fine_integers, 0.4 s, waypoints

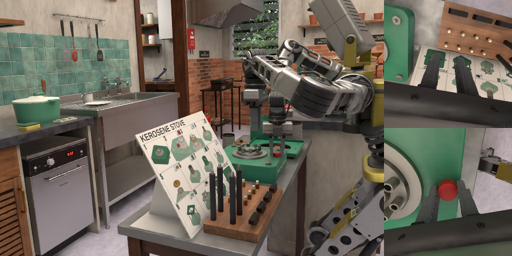R 303 68 842, 0 0 -100, -96 -27 0, 29. L 318 312 995, 0 0 -100, 0 100 0, 24. Base. Camera 35 1324 1207, 44 -87 -20, -90 -44 -4
30284,6793,84218,24989,-19019,-37,2895,31781,31167,99489,10,-31391,22,2444,0,0,0

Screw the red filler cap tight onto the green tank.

30333,6820,84172,28855,-12369,-14,4395,31759,31204,99448,24,-31418,0,2473,-21,-3,-1
